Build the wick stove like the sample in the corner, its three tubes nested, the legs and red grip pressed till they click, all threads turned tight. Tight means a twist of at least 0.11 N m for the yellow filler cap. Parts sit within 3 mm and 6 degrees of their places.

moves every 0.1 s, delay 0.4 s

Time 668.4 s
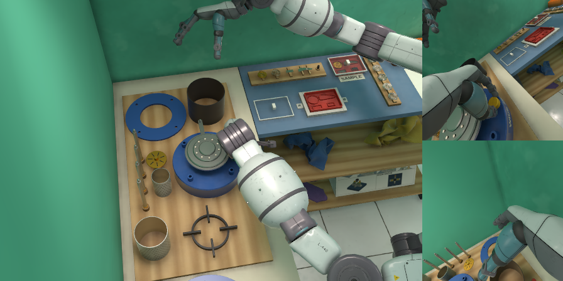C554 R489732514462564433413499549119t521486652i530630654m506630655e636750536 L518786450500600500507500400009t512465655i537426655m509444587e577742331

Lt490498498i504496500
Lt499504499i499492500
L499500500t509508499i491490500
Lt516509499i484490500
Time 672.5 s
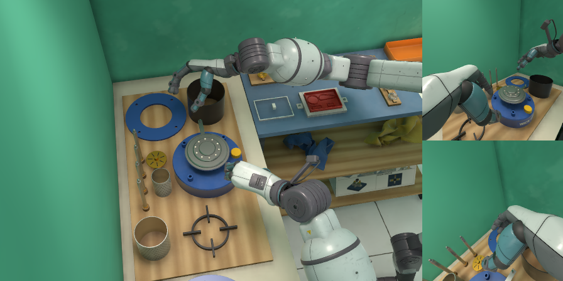C554 R476754473445570454437501578081t521508653i530608654m506609654e619770511 L519754406484582555596527488031t521477653i522406655m509445593e605768282

R487524452502512497500e475510450 L503492480507483497500
R487524452502512498500e476507449 L503492480508483497500
R487523453502512498500e478504449 L502491480508483497500
R490520461502510498500e482502456 L502492481507483496500
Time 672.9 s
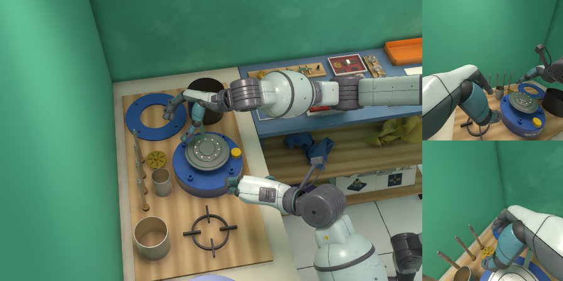C554 R470766451440573468454502589081t521508653i530608654m506609654e608776492 L519749395472575560596521519031t521477653i522406655m509445593e610774282

R493515472502507498500e487500468 L502492481507483496500
R496509485501504499500 L503492482507483497500
L503492482507483497500
L502493485506486497500
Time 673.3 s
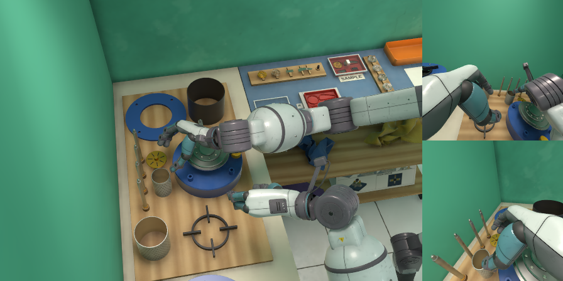C554 R465775433438576480470501595081t521508653i530608654m506609654e599778472 L520746386460569560589512545031t521477653i522406655m509445593e613779285

L501495490504490498500
R500501500 L500498495502494498500
L500499498
hold
